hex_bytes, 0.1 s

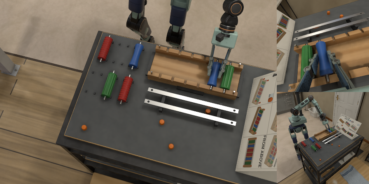R 248 1407 640, -21 69 -69, -96 -1 28, 31. Camera 1485, -5 93 37, 100 6 0

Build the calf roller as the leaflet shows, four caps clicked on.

800800800800800800AA1
